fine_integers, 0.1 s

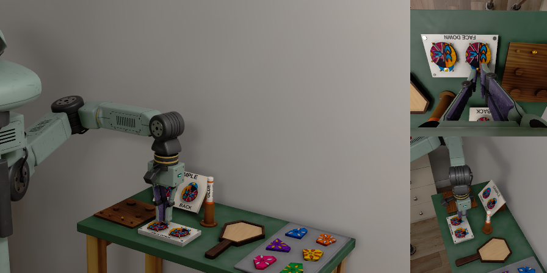R 556 -250 36, 0 0 -100, -7 100 0, 6. Camera -756 -1289 757, 78 55 -29, 58 -81 3
55557,-24982,3636,-1098,31386,75,637

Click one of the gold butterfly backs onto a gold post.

55620,-25059,3637,-1107,31380,78,1655
